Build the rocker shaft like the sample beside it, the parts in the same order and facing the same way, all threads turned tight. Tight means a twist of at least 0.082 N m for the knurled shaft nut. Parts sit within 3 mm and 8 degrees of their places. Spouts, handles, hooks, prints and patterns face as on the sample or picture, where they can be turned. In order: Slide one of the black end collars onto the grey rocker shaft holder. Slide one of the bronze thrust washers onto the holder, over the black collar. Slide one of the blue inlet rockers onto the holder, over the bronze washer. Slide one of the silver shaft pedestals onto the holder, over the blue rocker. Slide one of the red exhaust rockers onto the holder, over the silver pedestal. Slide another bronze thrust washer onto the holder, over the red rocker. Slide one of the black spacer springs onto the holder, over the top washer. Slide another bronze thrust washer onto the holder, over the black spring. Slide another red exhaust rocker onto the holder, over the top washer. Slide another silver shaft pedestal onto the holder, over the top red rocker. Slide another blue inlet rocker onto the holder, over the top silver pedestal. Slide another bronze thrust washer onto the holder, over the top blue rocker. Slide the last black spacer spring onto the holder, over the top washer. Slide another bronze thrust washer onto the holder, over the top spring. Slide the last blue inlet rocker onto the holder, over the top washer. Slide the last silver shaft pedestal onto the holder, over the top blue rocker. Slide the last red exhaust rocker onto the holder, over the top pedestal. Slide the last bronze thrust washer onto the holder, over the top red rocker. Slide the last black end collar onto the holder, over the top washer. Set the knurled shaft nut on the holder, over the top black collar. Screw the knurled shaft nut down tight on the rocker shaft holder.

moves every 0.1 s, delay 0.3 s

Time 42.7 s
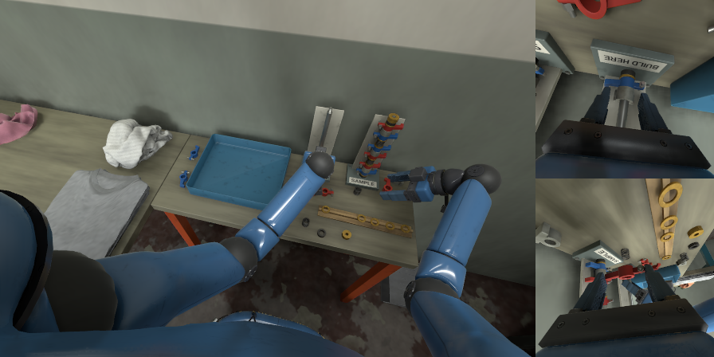C555 R587660360448572546434500424067e580644270 L545676395517571569403500524050e483642294

R464449507500526501500
R465449508500526501500 L499498494
R465449508500527500500 L497497485
R465451512500527500500 L494496473500503500500
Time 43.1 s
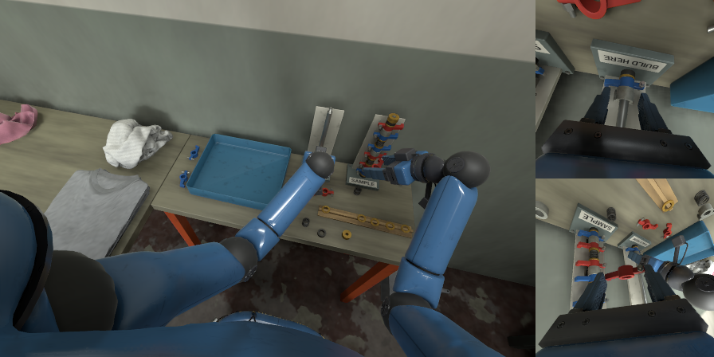C555 R571637363470571564409500458067e569647267 L545676394517571569403500524050e483641294

R465455518500527501500 L493494463500507500489
R468466531501526500500 L497496462500514500500
R473479544501524500500 L501499465500522500500
R479490549500520500500 L504500465500527500500
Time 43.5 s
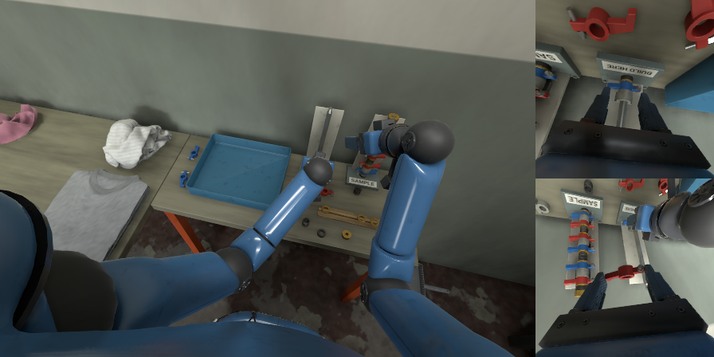C555 R556616370499571570400500498067e558641281 L543674381523571567405500532048e477647286

R485498546500515500500 L505501463500530500500
R491501533500510500500 L506501461500532500500
R496501520500506500500 L505500461500532500500
R499500509 L505499465500529500500
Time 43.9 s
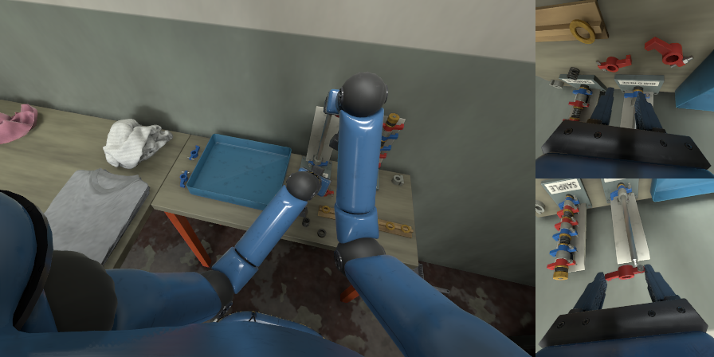C556 R547613390518571568403500526067e546630295 L545674364548571552427500568039e467652276

L504500470500524500500
L503500479500517500500
R501501500 L501500488500511500500
L501500494
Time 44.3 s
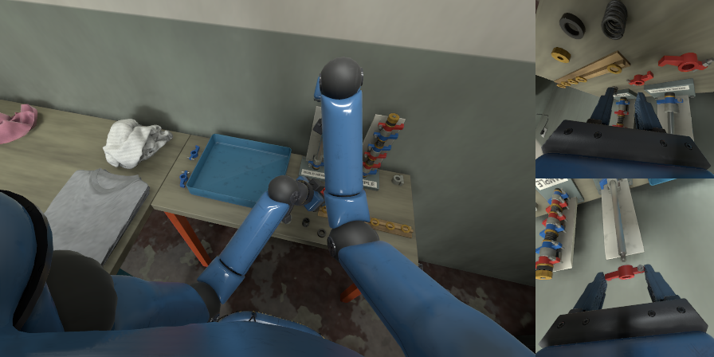C555 R546612394521571567404500529067e544626298 L546674350564571529459500591039e462654272

R500500500 L501500498499502500500
L500500499
hold
hold
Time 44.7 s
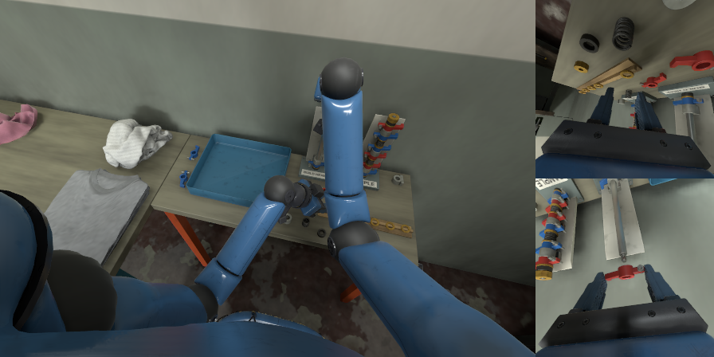C555 R546613394521571567404500529067e544627298 L547674348566571524466500594039e462654272

hold
L504505501
R500499500501501500500 L507512502
L508518503
R500500499500500500500 L507520503
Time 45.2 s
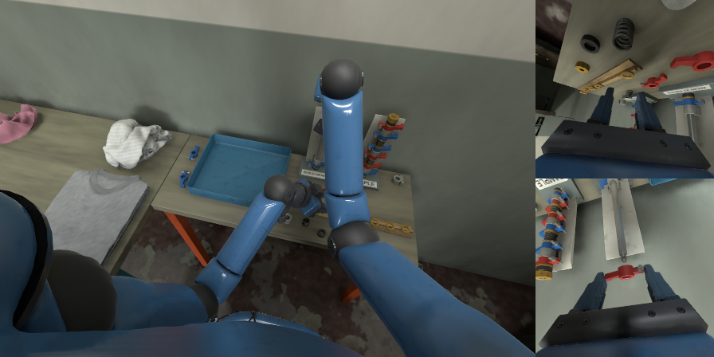C555 R546613394521571567404500529067e544627298 L547675348566571524466500594039e462654272

L504518501
L501513500
R500499500 L500507500
L500502500500500500478
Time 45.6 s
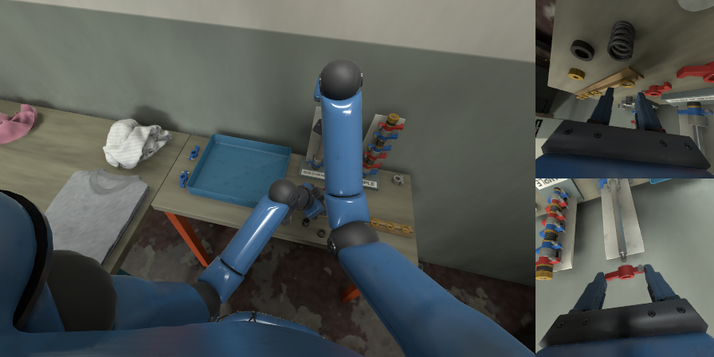C555 R546613394521571568405500530067e544627297 L550684349566571524466500594039e462653273

hold
hold
hold
hold
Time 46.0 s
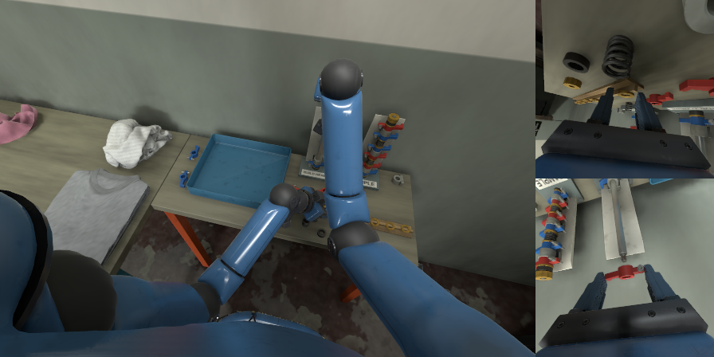C555 R546613394521571567405500530067e544627298 L550686349566571523466500594039e462653273

hold
R500500499
R500505500
R500511500 L499499500
R500515500 L499491500
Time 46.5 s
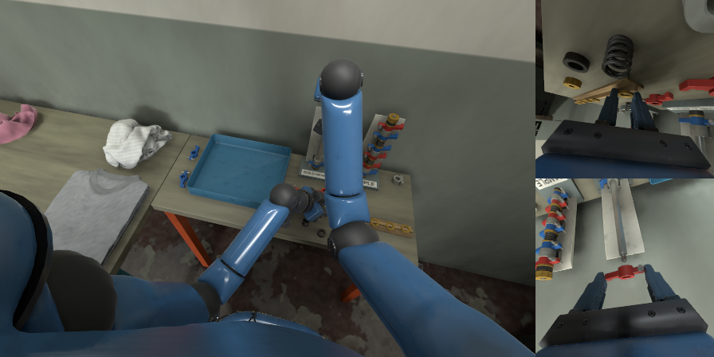C555 R546613394521571567405500530067e544627297 L550686349566571524466500594025e462653273

R500516500 L499482500
R500520499 L493473502500498500500
R500525499 L484468504500496500500
R500536499 L467473507500492500500
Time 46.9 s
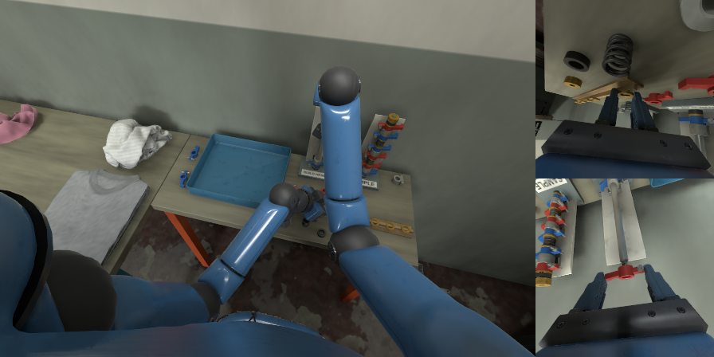C555 R546619394521571567405500530067e545630295 L550682349566571524466500594025e463653273

R499545500 L452480511500488500500
R499549500 L444484514500487500500
R500549499 L442485515500486500500
R500549500 L444481517500485500500
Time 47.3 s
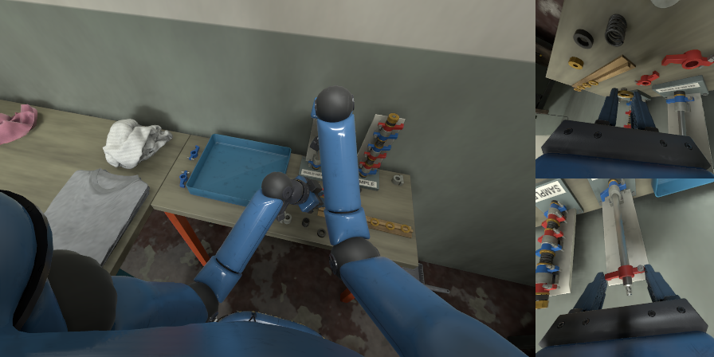C555 R546632394521571567405500530067e546636288 L539671352564571530458500591025e458654270

R500548500 L451474519500484500500
R500545499 L468463522500484501500
R500540499 L484453526500484501500
R500528500 L497446528500485500500
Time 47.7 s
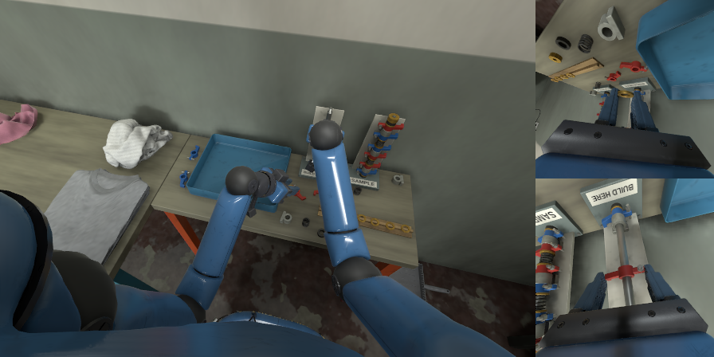C555 R547657394521571568405500530067e547642280 L512661360555571545436501577025e454655267

R500516500500500500514 L504444527500485500500
R500506499 L507444526501486500500
L510445526501486500500
L520452527500486500500
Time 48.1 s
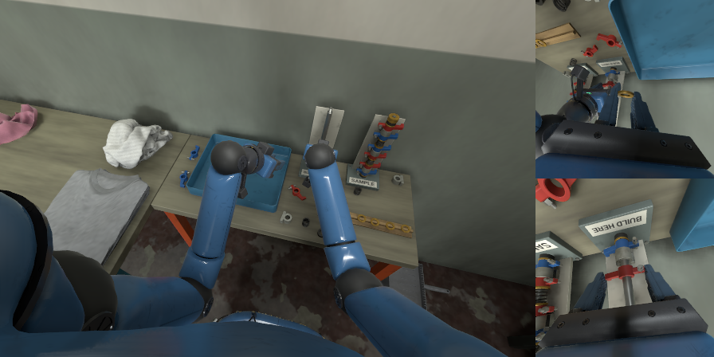C555 R546671394521571568405500530067e548643277 L509638372543571556420500560025e462651285

R500500500 L532462527500486500500
L545477525500487500500
L554490522500489500500
L553498519501491500500
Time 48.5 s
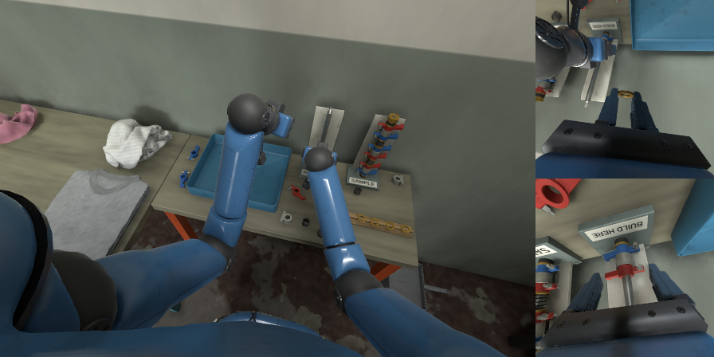C555 R547671394521571568405500530081e548643277 L516619383531571563410500544025e477639304

R500499498 L546500516501493500500
R497498492 L533500511501495500500
R495497484 L520501506
R496496475 L509501502500499500500
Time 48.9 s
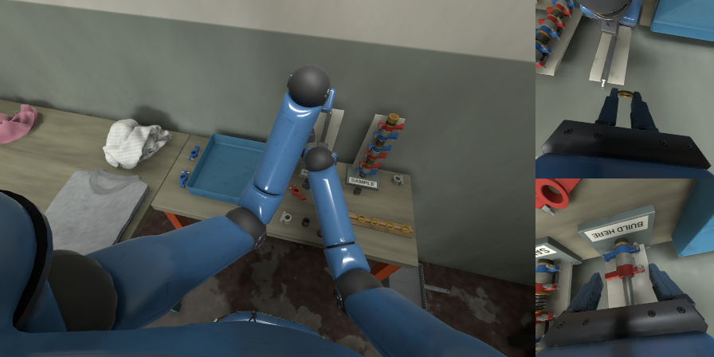C555 R546671394521571568405500530081e547644276 L540614393519571568404500527025e492628309

R501496469500499500460
R518501470500499500460
R536506474500499500460
R546509475500498500500
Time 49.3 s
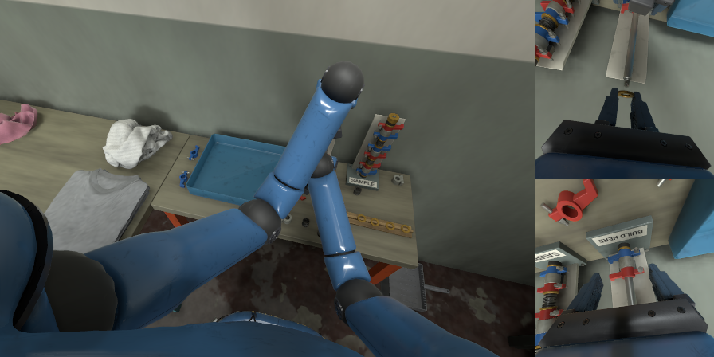C555 R545670385521571568404500530081e549648267 L546614395517571569403500524025e496625309

R550510475500497500463
R547509477
R539507481500499500500
R527504486500499499500
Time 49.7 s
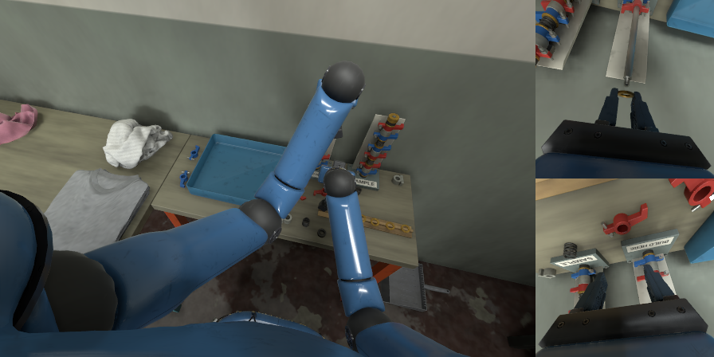C555 R561673373519571568404500527051e555653254 L546614395517571568403500524025e496625309

R516502492
R507501497
R502501499
hold
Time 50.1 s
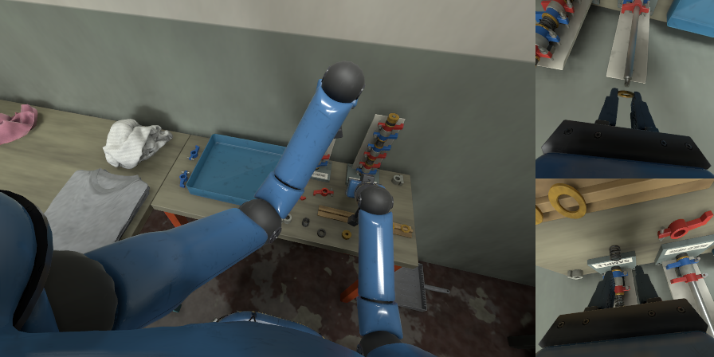C555 R577675366517571569403500524036e557654248 L546614395517571569403500524025e496625309

hold
hold
R501505503 L500505500507500498500
R502512507 L500510500513500496500
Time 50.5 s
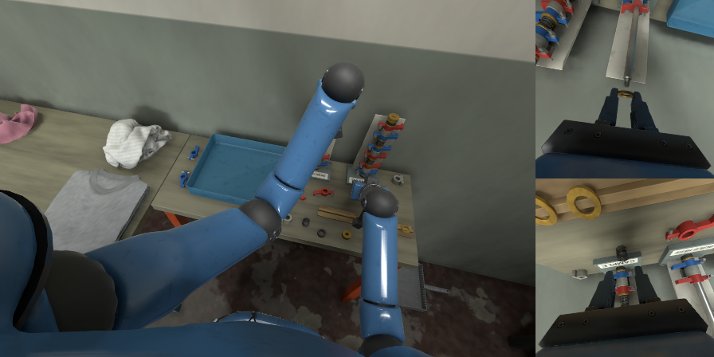C555 R578676365518571569403500525036e557654248 L546614395517571569403500524025e496625309

R502517508 L500511499516500496500
R502520507 L500509498515500496500
R501518504 L499508498510500498500
R500513501 L499506499505500499500
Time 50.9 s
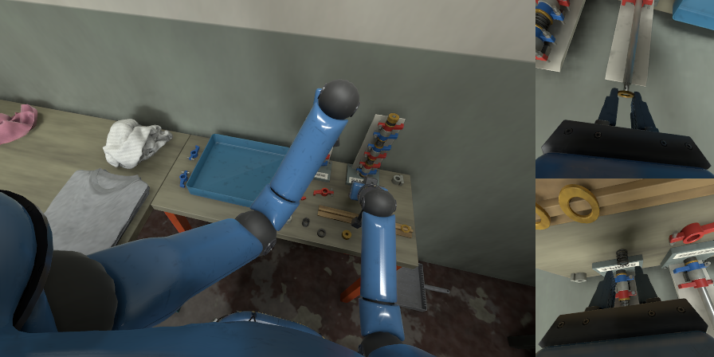C555 R578681367518571569403500525036e558654249 L546618395520558579403500524025e491633302

R500507500 L501504501497500501500
R500503500500500500480 L501503503491500503500
L500504503486500503500
L500506502484500503500
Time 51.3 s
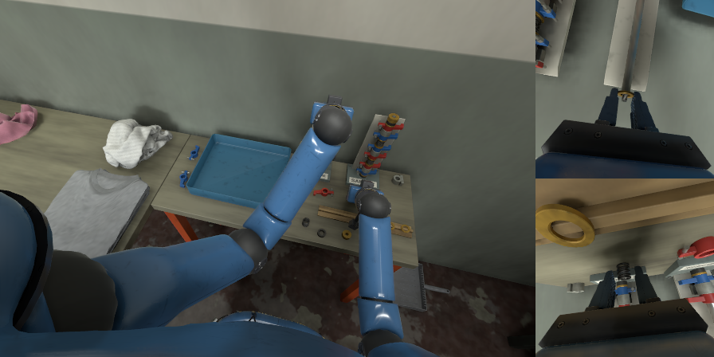C555 R579687369518571569403500525036e558654250 L546621395520554582403500524025e489637298

L500510501488500503490
L500517500493500502500
L500530500
L500540500
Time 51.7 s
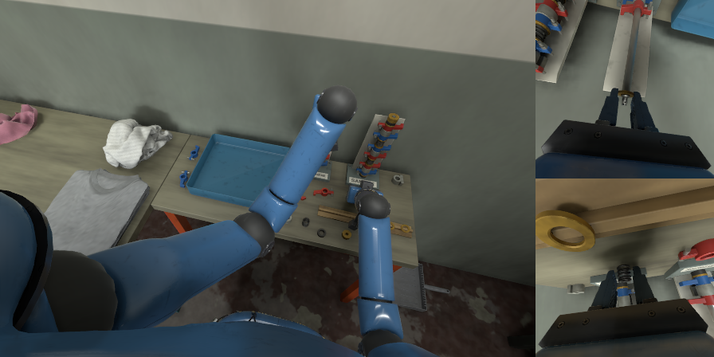C555 R579687369518570569403500525021e558654250 L546625395517570570403500524024e492630305

R500500500500500500493 L500545500
R500498500 L500546499
R500492500 L500547499
R500483500 L500546500
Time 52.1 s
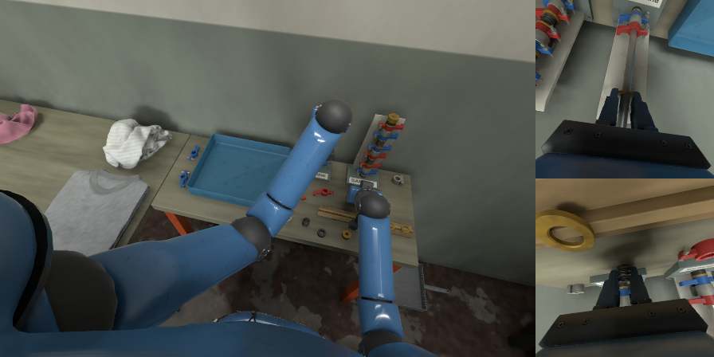C555 R579687369518571569403500525021e558654250 L546643395517571569403500524024e489635301

R499469500 L499541500
R498455501 L499534499
R495447502499500500504 L500524499
R493444503 L500514500500500500515
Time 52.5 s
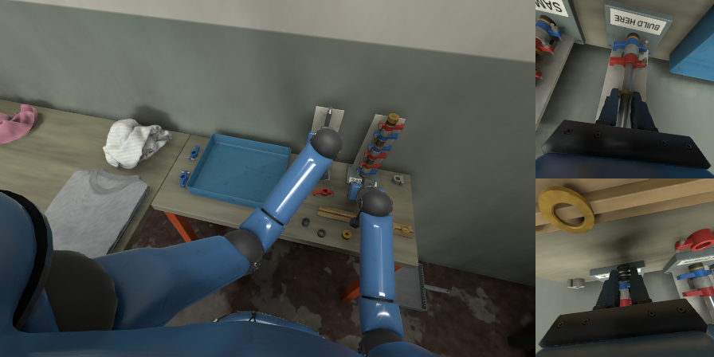C555 R579676369518570569403500525021e558654251 L546662395517571569403500524024e485640297

R492443504 L500506499
R492442504
R492442504
R492443505
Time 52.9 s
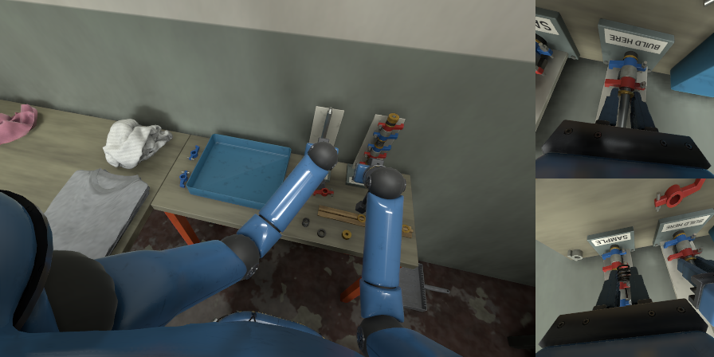C555 R576654370518571568403500525021e558651260 L546667395517570569403500524024e484641295

R491444505
R489445506
R482452512 L499499500
R474463520 L499499499
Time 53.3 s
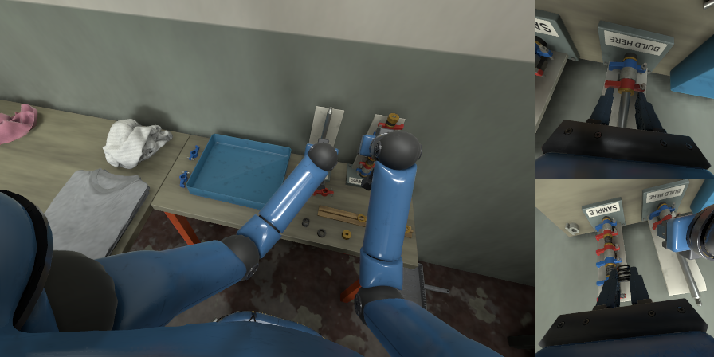C555 R572629372518571568403500525021e558644276 L546668395517571569403500524039e484641295

R466478529 L498499493
R460490534501499500500 L495497485
R461497532 L489495475500499500500
R467499527 L481494470500498500500
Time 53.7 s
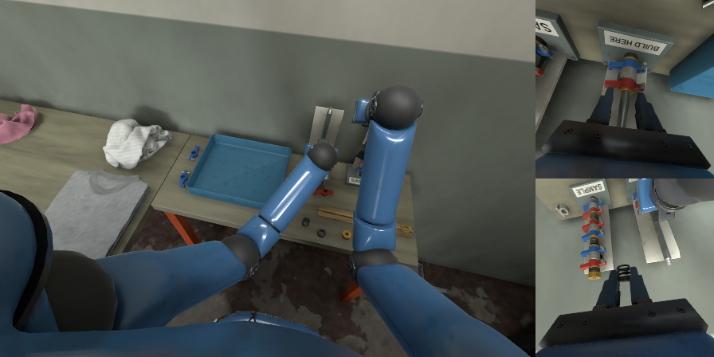C555 R559612382518571568403500525021e553633291 L545667392517571569403500524039e483641294

R477500519 L467495476500494500500
R487500511 L454496485500490500500
R494500505 L446496491500488501500
L443496492500488501500
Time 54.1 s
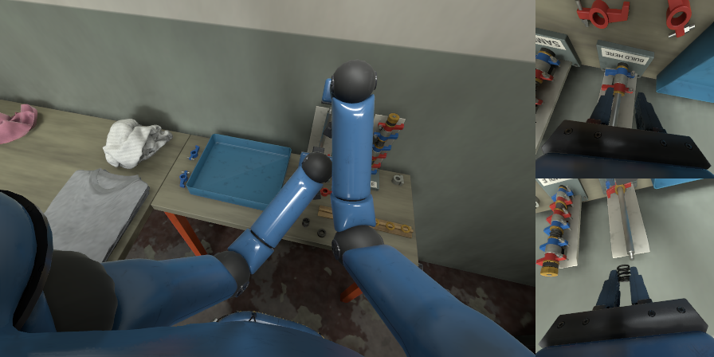C555 R547612393517571568403501524021e545627297 L536665383514570570402501520039e476647285

L447497492500488500500
L455497493500490500500
L468498496500493500500
L481499498500495500500
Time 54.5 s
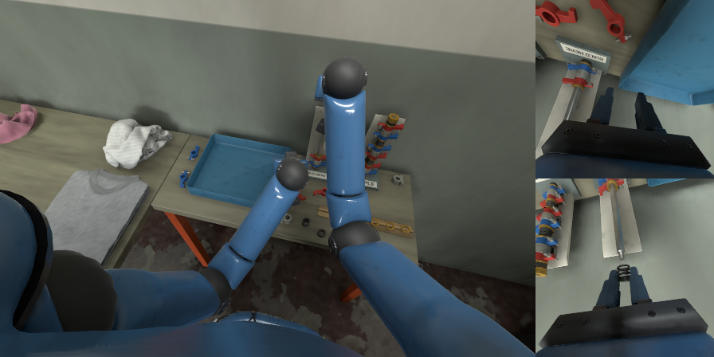C555 R545612394517571569403500524021e545627298 L510664378501571571400500500039e466652278

L491499499
hold
R500500500
L500500500
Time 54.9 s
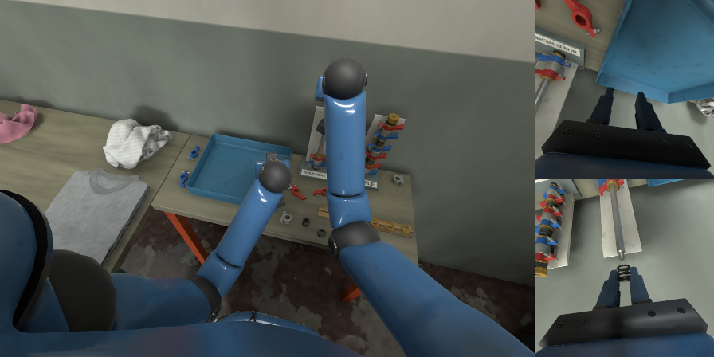C555 R545612394517571569403500524021e545627298 L503663377497571571400501495039e463653275

R500500500
R500505500
R501511500
R501514500
R500516500
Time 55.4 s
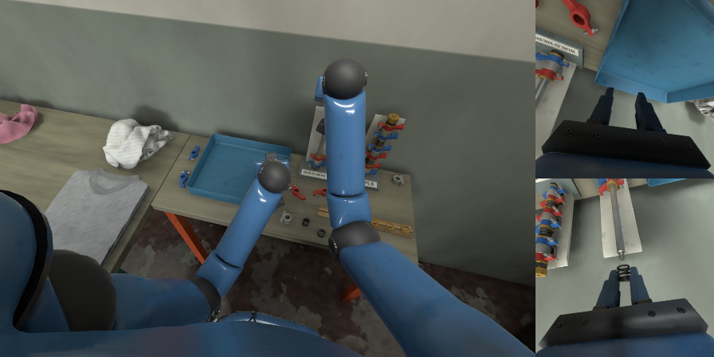C555 R546613394517571569403500524021e545627297 L503663377496571571400500495039e463653275

R499518500
R499521500
R500531499
R500539499
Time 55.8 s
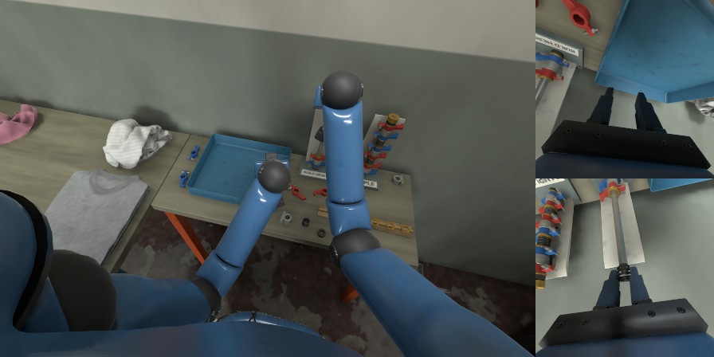C555 R546620394517570569403500524021e545631294 L503663377496571571400500495039e463653275

R500545500
R500547500
R500547499
R500546499
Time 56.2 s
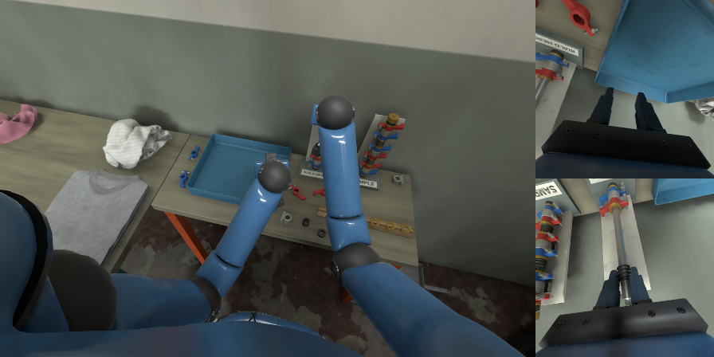C555 R546640394517571569403500524021e546637287 L503663377496571571400500495039e463653275

R500542499
R500535500
R500525500
R500515499500500500515
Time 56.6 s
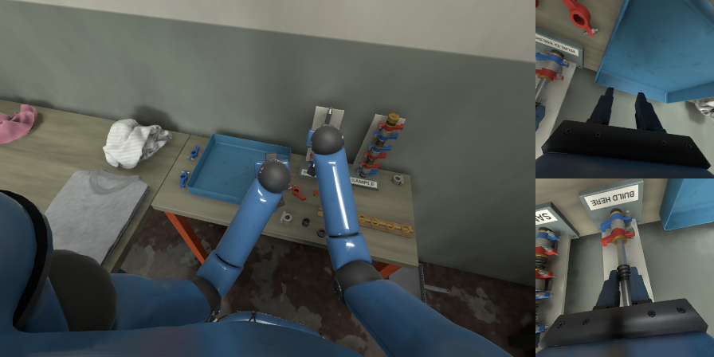C555 R546659394517571569403500524021e548642279 L503663377496571571400500495039e463653275

R500506499
hold
hold
R499499499
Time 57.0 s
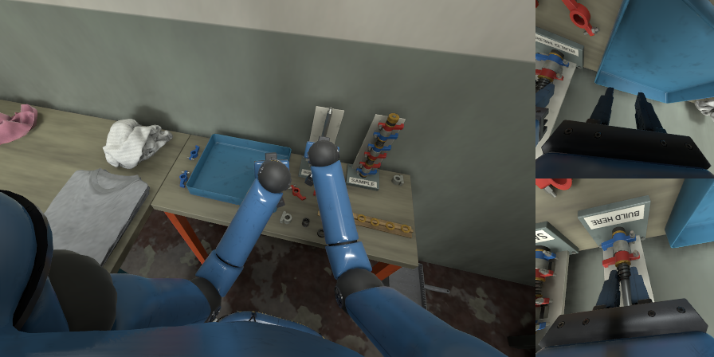C555 R546665394517570569403500524028e548643277 L503663377496571571400500495039e463653275

R498498492
R497497482
R499496471500498500500
R506495465500494500503
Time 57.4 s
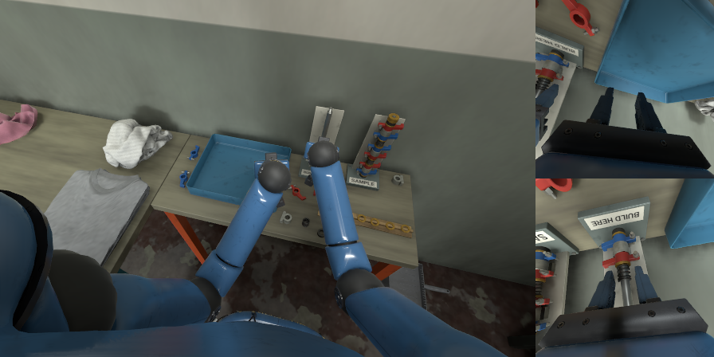C555 R545665393517570569403500524036e548644276 L503663377496571571400500495039e463653275

R525499466499488500500
R543503469499481500500
R553504469500477501500
R555504468500477501500
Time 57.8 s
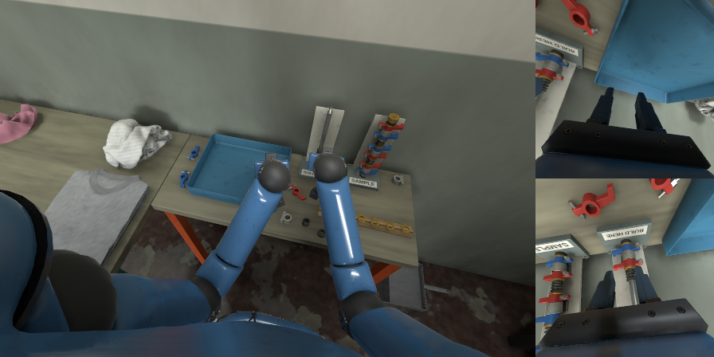C555 R550663379510571570401500514036e552650263 L503663377497571571400501495039e463653275

R554504468500476500500
R552505467500475499500
R546508462500474499500
R537511457500472500500
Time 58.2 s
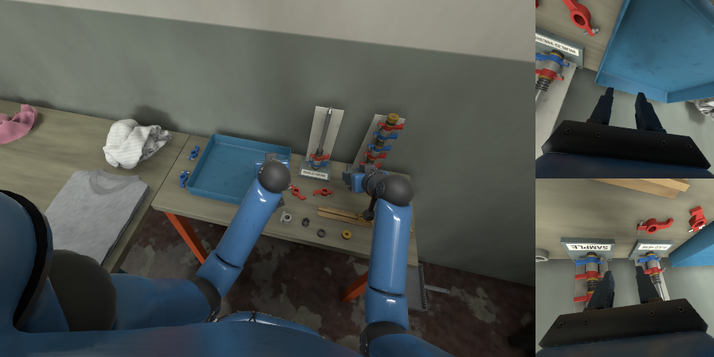C555 R573665364484571569402499478039e561653253 L502663377497571571400500495039e462653275

R519515455500473500500
R502517458500477500500
R494514469499484500500
R493509482499491500500
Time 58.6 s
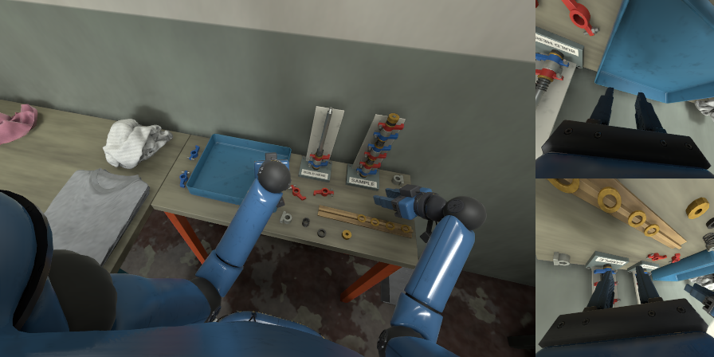C555 R589670345458570558419500441039e568653250 L502663377497571571400500495039e462653275

R495505492499496499500
R498502497
hold
hold
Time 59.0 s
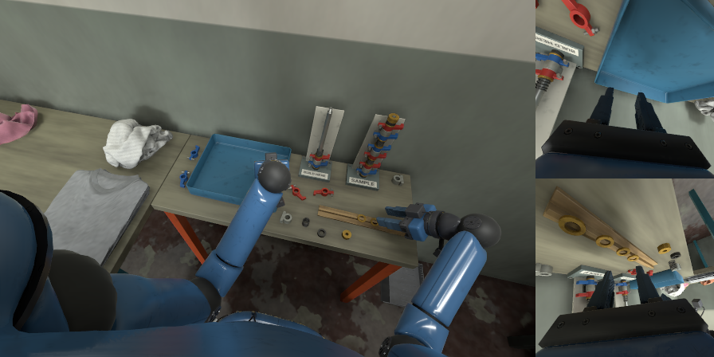C555 R587674336450571550430500429039e568653247 L503663377496571571400500495039e463653275

hold
R497505503
R494512506
R493518506
R495521505
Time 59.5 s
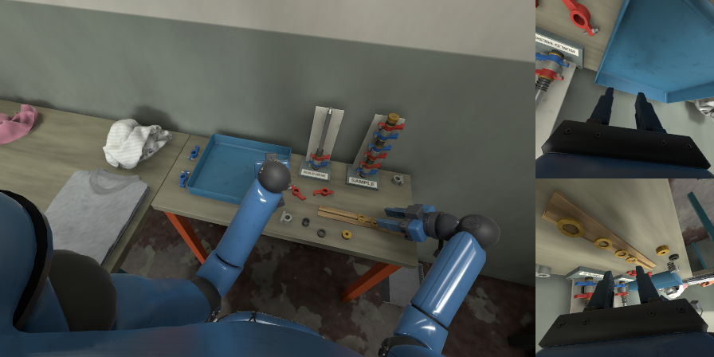C555 R586675336450571549430500429039e567653247 L503663377496570571400500495039e463653275

R497518503
R499512501
R500507500
R500503499500500500478
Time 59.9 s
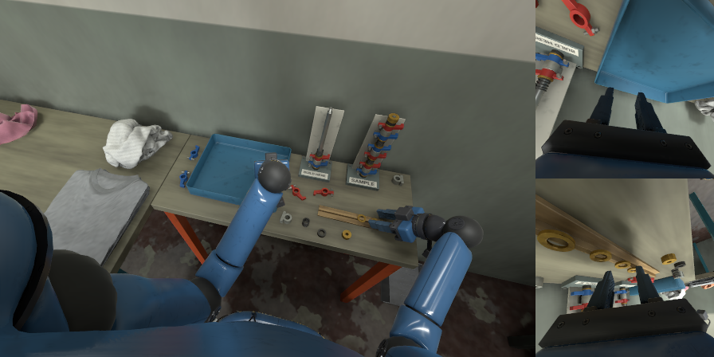C555 R584684339450571549430500429039e566654246 L503663377496571571400500495039e463653275

hold
hold
hold
hold
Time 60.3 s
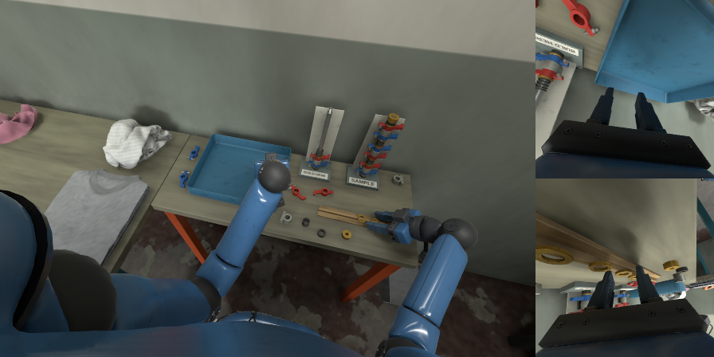C555 R584686339450571549430500429039e566654246 L503663377496571571400500495039e463653275

hold
R500498500
R500492500
R499483501
R497469504500502500500
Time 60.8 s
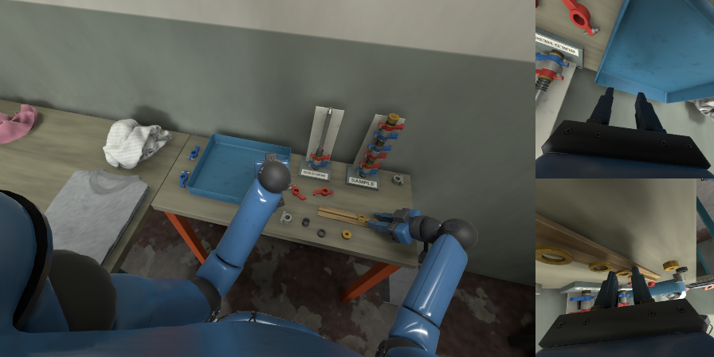C555 R584686339450571549430500429026e566654246 L503663377496571571400500495039e463653275

R494458509500505500500
R488454518500510500500
R482454526500515501500
R479455530501517501500
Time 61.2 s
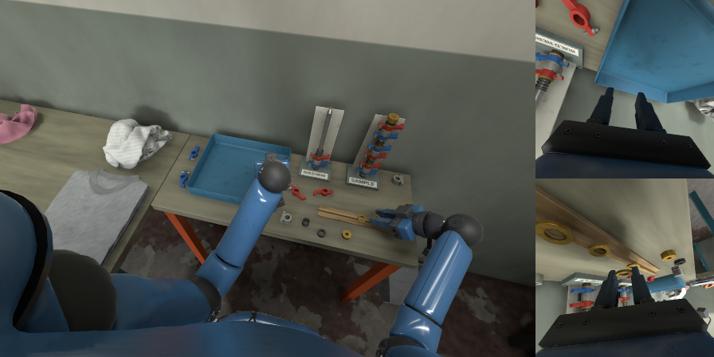C555 R583673341452571551427500432026e566653248 L502663377496570571400500495039e463653275

R479455531501518500500
R479455531500518500500
R479455530500518500500
R480455530500518500500
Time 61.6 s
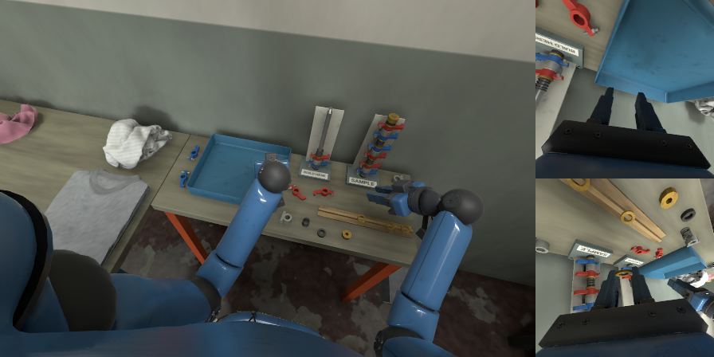C555 R575655352464571561414500449026e566652255 L503663377496570571400500495039e463653275

R480455531500518501500
R479456531501518501500
R478458532501519500500
R475464536500519500500
